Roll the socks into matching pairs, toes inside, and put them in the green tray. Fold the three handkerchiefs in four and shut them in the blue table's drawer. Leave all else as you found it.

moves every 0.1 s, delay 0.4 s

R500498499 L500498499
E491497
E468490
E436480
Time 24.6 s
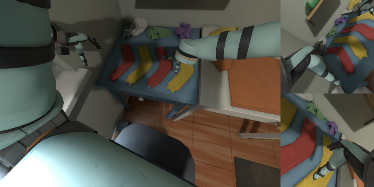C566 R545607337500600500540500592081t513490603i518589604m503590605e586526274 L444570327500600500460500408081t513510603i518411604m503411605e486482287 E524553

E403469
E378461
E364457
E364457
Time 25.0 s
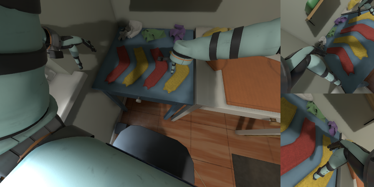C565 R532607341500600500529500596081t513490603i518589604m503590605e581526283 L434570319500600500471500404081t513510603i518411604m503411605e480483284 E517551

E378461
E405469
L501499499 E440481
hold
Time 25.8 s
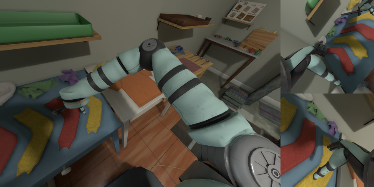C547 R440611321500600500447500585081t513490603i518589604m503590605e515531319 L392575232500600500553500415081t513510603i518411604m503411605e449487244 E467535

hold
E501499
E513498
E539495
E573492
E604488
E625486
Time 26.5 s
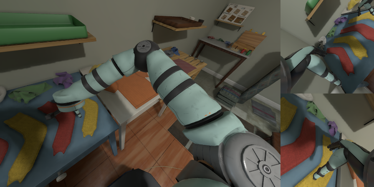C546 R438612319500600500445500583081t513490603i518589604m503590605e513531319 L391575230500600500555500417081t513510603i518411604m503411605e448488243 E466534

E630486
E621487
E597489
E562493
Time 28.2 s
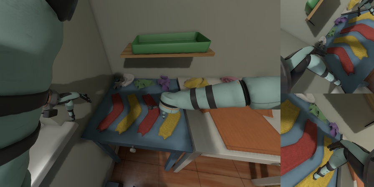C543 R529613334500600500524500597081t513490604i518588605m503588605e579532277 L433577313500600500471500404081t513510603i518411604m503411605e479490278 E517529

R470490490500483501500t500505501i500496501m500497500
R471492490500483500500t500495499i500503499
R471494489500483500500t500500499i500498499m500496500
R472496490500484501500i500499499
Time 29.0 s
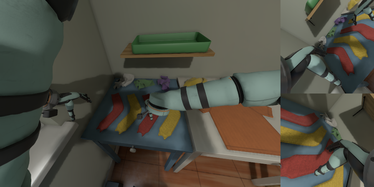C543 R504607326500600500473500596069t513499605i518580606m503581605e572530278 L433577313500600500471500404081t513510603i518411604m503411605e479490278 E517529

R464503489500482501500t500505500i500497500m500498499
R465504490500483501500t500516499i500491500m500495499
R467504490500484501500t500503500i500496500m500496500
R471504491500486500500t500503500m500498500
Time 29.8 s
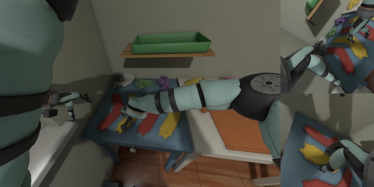C543 R474610319501600499430501572049t513509605i518570605m504571605e555536281 L433577313500600500471500404081t513510603i518411604m503411605e480490278 E517529

hold
Rt500499500i500501500
hold
hold
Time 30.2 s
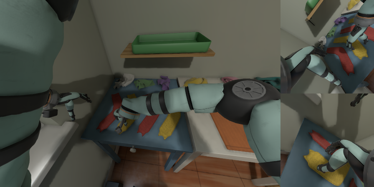C543 R469611317500600500424500565048t513509605i518569605m504570606e551538281 L433577313500600500471500404081t513510603i518411604m503411605e480490278 E517529

hold
R501498498
R501497497
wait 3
R501499499500499500500 L503499505500501500500
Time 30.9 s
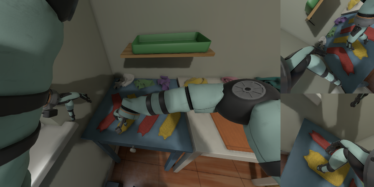C543 R469611317500600500424500565049t513509605i518570605m504570605e552538281 L433577313500600500471500404081t513510603i518411604m503411605e480490278 E517529

R500499499 L507501512500503500500t500498501i500502501m500502500
R500499499500499500500 L511503522500505500500t500493502i500504501
R500499498500498500500 L515505531501507500500t500498501i500502501
R499499498500498500500 L519506538501509500500t500497501i500504501m500503500e506516514
R499500498500498500500 L521507542501510500500t500491502i500508502m500506501e502516515
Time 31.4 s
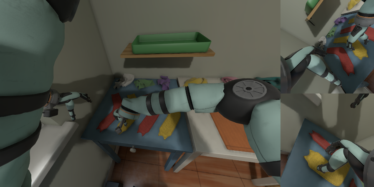C543 R469611317500600500424500565049t513509605i518570605m504570605e552538281 L434577315500600500470500405081t513510603i518411604m503411605e481491279 E517529

R499500498500498500500 L522509544501511500500t500497500i500504500m500505500e497515517
R499500498500497500500 L523510544501512500500t500494501i500502500m500502500e496518519
R499499498 L522510540501512499500t500486501i500507501m500504500e496519519
R499500498501498500500 L521511536501512499500t500500499i500501499
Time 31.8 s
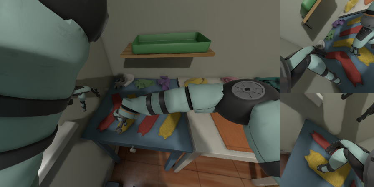C543 R468612317500600500422500563049t513509605i518570605m504570605e551539281 L440580330500600499459499409080t513506605i518415606m503413605e483498284 E517529

R500500498 L520512532501512500500t500502499i500501499m500504500e499525519
R500500498500499500500 L520515528502513500500t500505498m500504499e503530518
R499501498500498501500 L522519526502516500500t500500499i500502500m500504500e500534520
R499501498e501507501 L523524526501517500500i500505500m500505500e499539520
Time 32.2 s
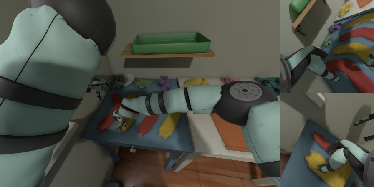C543 R467612316500600500420500560049t513509605i518570605m504570605e551539281 L450585349500600499443499418063t513496606i518422607m504418606e481505292 E517529

R500500499500499500500 L523526526501518500500t500496500e496539519
R500501498500498500500 L524527524501518499500t500493500i500504500e492540519
R499501498 L522526522501518499500t500498500i500501500m500502500e490542517
R500501498500499500500 L521526520502517500500t500499500i500501500m500501500e490546516
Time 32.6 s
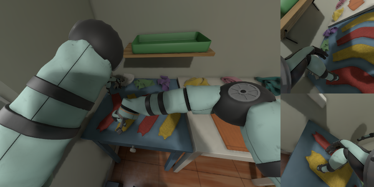C543 R467613316500600500418500558049t513509605i518570605m504570605e551540281 L459593362500600499427499432063t513498605i518423606m504423605e482518300 E517529

R500500498 L519523517502515500500t500491500i500507500m500505500e490545512
R500500497500499500500 L516520513501512500500t500498500i500501500m500502500e488539509
R500500498 L511513509501509499500t500496500i500502500m500502500e487528507
L507508505501506499500t500502500m500501500e488519505
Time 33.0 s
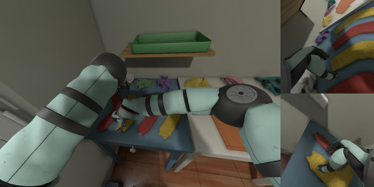C543 R466614316500600500417500556049t513509605i518570605m504570605e551541281 L469606373500600499411499455055t513494605i518427606m504427605e479536306 E517529

Le493511503
L502499499
L501498498501500500500
hold
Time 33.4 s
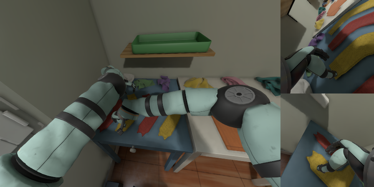C543 R466614316500600500417500555049t513509605i518570605m504570605e550542281 L475614378500600499405500470048t513490605i518430606m504429605e474548309 E517529

R501499498 L500499498
R501504498 L500504498
R501510499 L500509498e496515501
R500515499 L500514499e495521501
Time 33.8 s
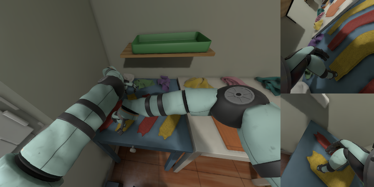C543 R466614316500600500417500555049t513509605i518570605m504570605e550542281 L476615379500600500404500471049t513491605i518430606m504430605e474548309 E517529

R500517499 L501517499
R501515499 L501514498
R501509499 L500508498
R501504498 L500504498
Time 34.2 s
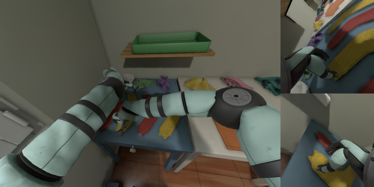C543 R466618316500600500417500555049t513509605i518570605m504570605e550545281 L476618379500600500404500472049t513491605i518430606m504430605e474553309 E517529

R501502498 L500502498
hold
hold
hold
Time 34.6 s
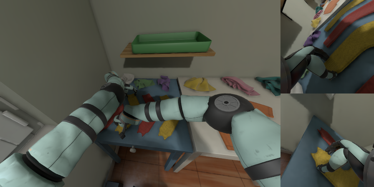C543 R466624316500600500417500555049t513509605i518570605m504570605e549549281 L476625379500600500404500471049t513491605i518430606m504430605e473556309 E517529

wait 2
L501496496
hold
L501497497
hold
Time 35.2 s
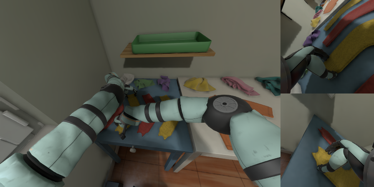C543 R466625316500600500417500555049t513509605i518570605m504570605e549549281 L475625379500600500404500471049t513491605i518430606m504430605e473557309 E517529

hold
R500500498
L501499498
R501500498 L501500498
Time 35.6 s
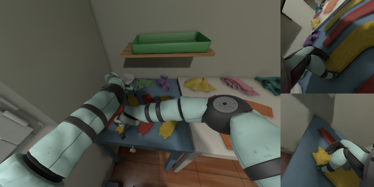C543 R466625316500600500417500555049t513509605i518570605m504570605e549549281 L476625378500600500404500471049t513491605i518430606m504430605e473556309 E517529

R501500498 L500500498
hold
hold
hold
Rt500502500i500498500m500498500 Lt500498500i500502500m500502500
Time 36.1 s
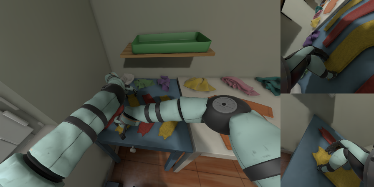C543 R466626316500600500417500555049t513509605i518570605m504570605e549550281 L476625378500600500404500471049t513491605i518430606m504430605e473557309 E517529

R501499499t500508500i500494500m500497500 Lt500491499i500505499m500503499
Rt501518498i500488499m500494499 Lt501480497i500513499m500507499
Rt501525494i500484497m500491498 Lt502473494i500517497m500510498
Rt501518496i500488498m500491499 Lt501482496i500513498m500509499
Rt500507498i500494499 Lt500494499i500506499m500507499
Rt500499501m500496500 L501498498t499502501m500504500
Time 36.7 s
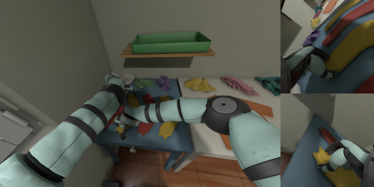C543 R466626316500600500417500555043t513512605i518567605m504568605e549550281 L476626378500600500404500471042t513487604i518433605m504432605e473557309 E517529

Rt499494502i500502501m500499500 Lt499506502i500498501m500501500
Rt499489503i500506502m500503501 Lt499511503i500493502m500497502
Rt499486503i500509502m500505501 Lt499515503i500490502m500494502
Rm500505501 Lm500494501
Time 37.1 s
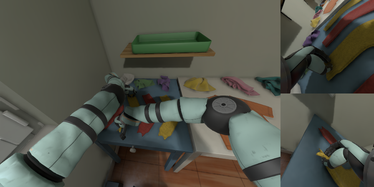C543 R466626316500600500417500555013t514531601i518553603m504558604e549550281 L476626378500600500404500471010t514468601i518447603m504443604e473557309 E517529

hold
Rt500497500i500502500
hold
Rt500501500i500499500m500499501 Lt500499500i500502500m500502500
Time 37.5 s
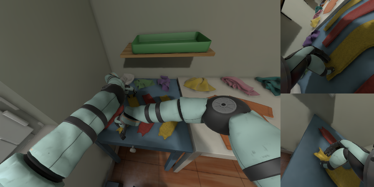C543 R466626316500600500417500555031t513518604i518561605m504562605e549550281 L476626378500600500404500471030t513481604i518439605m504438605e473557309 E517529

Rt500502500i500499500m500501500
Rt501508499i500496500m500499500 Lt500496500m500501500
Rt501513498i500492499m500496499 Lt501491499i500505499m500501500
Rt501516496i500490498m500494499 Lt501487497i500507498m500503499
Rt502521493i499486496m500491498 Lt502481495i500512497m500506499
Ri499489496m500492498 Lt501482494i500512497m500508498
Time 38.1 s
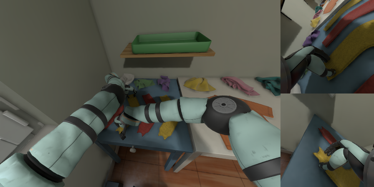C543 R466626316500600500417500555033t513517605i518562605m504563605e549550281 L476626378500600500404500471032t513483605i518439605m504438605e473557309 E517529

Rt501510497i500493498 Lt502482493i499513496m500508498
Ri500493498m500496499 L500498498t501485494i499511497m500508498
Rt501509497i500492498m500497500 Lt501491497
Rt501511496i500489497m500496500 Lt499514506i501495503m500499503
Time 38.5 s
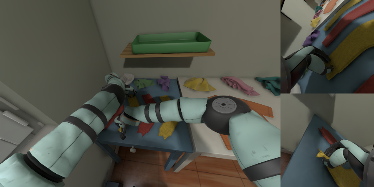C543 R466626316500600500417500555004t514536600i517550603m504554603e549550281 L476626378500600500404500471006t514465601i518450603m504444604e473557309 E517529

Rt501515494i500487496m500494499
Rt502517492i499485494m500493498 Lt499511505i501496502
Rt502519490i499483493m500492497 Lt500502501i500499500m500499500
Rt501518492i499484494 Lt501493498i500503499m500502499
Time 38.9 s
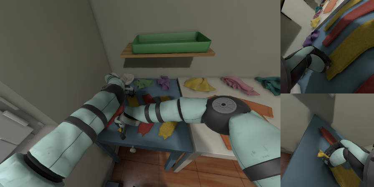C543 R466626316500600500417500555003t514536601i518550604m504552604e549550281 L476626378500600500404500471000t513460600i517452603m504450603e473557309 E517529

Rt501515493i499486495m501494498 Lt501490497i499506498m500503499
Rt501518492i496485494m501493498 Lt501490497i500506498m500503499
Rt501521489i497482492m501492497 Lt502484494i499510497m500505498
Rt502522488i499481491m500492496 Lt503478488i499515493m500508496
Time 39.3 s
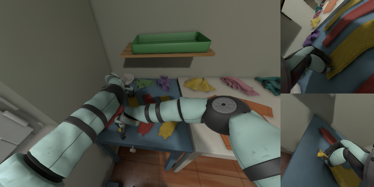C543 R466626316500600500417500555001t515536602i520550605m503550604e549550281 L476626378500600500404500471008t513469604i518449605m504448605e473557309 E517529

Rt503523488i500480491m500491496 Lt503479488i499515493
Rt503523487 Lt504480488i500516492m500506497
Lt501507504i503500501m500499503
Rt502524487i499479491 Lt501506504i502501501m500500503
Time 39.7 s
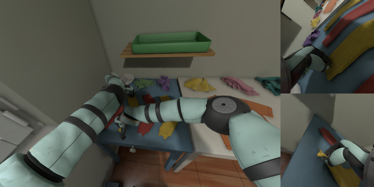C543 R466626316500600500417500555001t514536602i516550605m504549604e549550281 L476626378500600500404500471000t513460601i517453604m504452603e473557309 E517529

Lt501505504m500501502
Rm501491496 Lt500500502i500504501m500504501
Ri500479490m501491496 Lt500497500i500505500m500505500
Lt500496500i500506499m500505500
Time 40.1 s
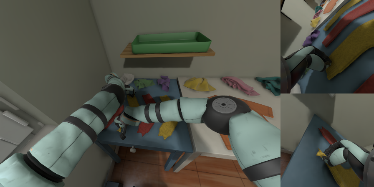C543 R466626316500600500417500555001t515536602i519550605m503549604e549550281 L476626378500600500404500471000t512460602i518452605m503454604e473557309 E517529

Li500508497m500506499
Lt502486495i499511496m501506497
Lt504473488i498519492m501509495
Lt505465481i497523488m501511493
